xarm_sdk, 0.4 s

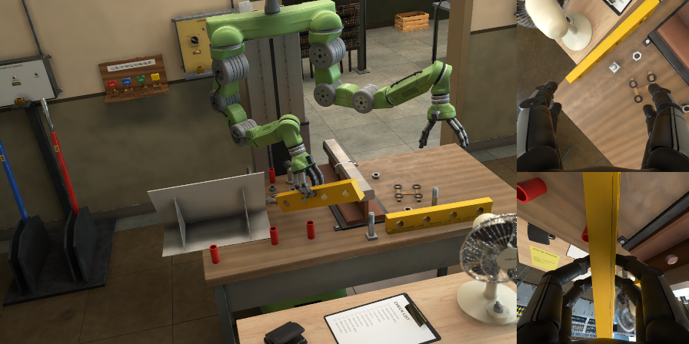R 477 7 167, 42 19 -89, -60 80 -11, 20, tips 18 -17 146, 18 19 146, -18 19 146, -18 -17 146. L 482 500 269, 25 0 -97, -68 -71 -18, 126, tips 18 74 147, 18 -74 147, -18 -74 147, -18 74 147. Base. Camera 1934 -335 1099, -87 9 -48, 17 98 -12
right.set_servo_cartesian([477.5, 7.3, 166.7, -173.0, 26.7, -140.1])
right.set_gripper_position(133)
right.move_thumb(18.3, -16.7, 146.3)
right.move_index(18.4, 19.0, 146.5)
right.move_middle(-18.4, 18.8, 146.4)
right.move_ring(-18.4, -17.1, 146.1)
left.set_servo_cartesian([482.3, 499.6, 269.3, -169.5, -10.2, -45.7])
left.set_gripper_position(850)
left.move_thumb(18.4, 74.0, 146.6)
left.move_index(18.4, -74.1, 146.5)
left.move_middle(-18.4, -74.1, 146.5)
left.move_ring(-18.4, 74.1, 146.5)
base.move(0.0, 0.0, 0.0)

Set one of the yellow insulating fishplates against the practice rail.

right.set_servo_cartesian([459.6, 14.9, 177.5, -169.8, 24.1, -119.4])
right.set_gripper_position(32)
right.move_thumb(18.0, 12.3, 131.2)
right.move_index(18.4, -23.3, 120.0)
right.move_middle(-18.4, -22.9, 120.6)
right.move_ring(-18.4, 22.4, 122.5)
left.set_servo_cartesian([481.8, 499.7, 269.5, -169.4, -10.3, -45.8])
base.move(0.1, 0.0, 0.0)
